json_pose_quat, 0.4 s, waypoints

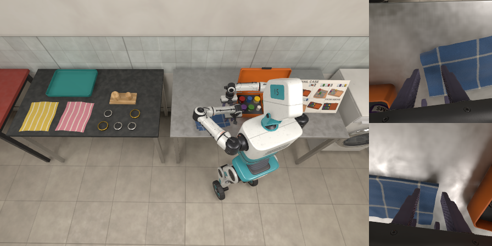R 463 8 47, -19 8 -98, -25 -97 -3, 47. L 374 32 47, 21 -2 -98, 26 97 4, 47. Base. Camera -288 673 1530, 45 -17 -87, -36 -93 -1
{"right": {"position": [0.463, 0.008, 0.047], "rotation": [0.030, -0.987, 0.125, 0.101], "gripper": 0.047}, "left": {"position": [0.374, 0.032, 0.047], "rotation": [0.106, 0.132, 0.986, 0.004], "gripper": 0.047}, "base": [0.000, 0.000, 0.000]}

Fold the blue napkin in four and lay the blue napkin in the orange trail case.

{"right": {"position": [0.463, 0.009, 0.016], "rotation": [0.035, -0.986, 0.125, 0.100], "gripper": 0.043}, "left": {"position": [0.373, 0.033, 0.015], "rotation": [0.106, 0.132, 0.986, 0.006], "gripper": 0.042}}
